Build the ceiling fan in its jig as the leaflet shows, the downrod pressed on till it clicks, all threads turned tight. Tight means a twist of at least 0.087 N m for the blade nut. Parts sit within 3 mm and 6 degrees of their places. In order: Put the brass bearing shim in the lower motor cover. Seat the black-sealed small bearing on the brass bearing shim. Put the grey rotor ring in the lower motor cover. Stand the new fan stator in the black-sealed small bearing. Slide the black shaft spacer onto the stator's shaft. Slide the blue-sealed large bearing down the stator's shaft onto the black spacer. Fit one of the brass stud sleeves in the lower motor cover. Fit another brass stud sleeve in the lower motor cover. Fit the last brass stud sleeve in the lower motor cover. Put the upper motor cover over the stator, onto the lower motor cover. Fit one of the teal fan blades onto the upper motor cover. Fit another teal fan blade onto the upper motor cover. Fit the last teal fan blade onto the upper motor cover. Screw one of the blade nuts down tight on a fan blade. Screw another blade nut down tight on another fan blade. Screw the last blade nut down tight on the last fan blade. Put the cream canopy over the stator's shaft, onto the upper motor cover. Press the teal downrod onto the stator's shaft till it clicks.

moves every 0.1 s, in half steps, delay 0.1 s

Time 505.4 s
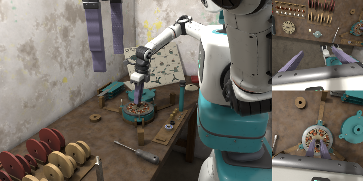C524 R499637512486599507547500588036e564547552 L486539373500600500520500598128e531497319

hold
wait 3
R502502500
hold
R500502500
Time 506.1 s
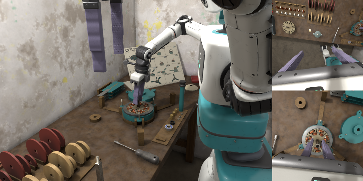C524 R499637512486599507547500588036e564547552 L486539373500600500520500598128e531497319

hold
hold
hold
R500492500
R500480500
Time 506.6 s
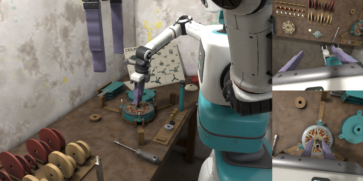C524 R499637512487599507547500588036e564547552 L486539373500600500520500598128e531497319

R500456500
R502430500
R500414500
R500410500
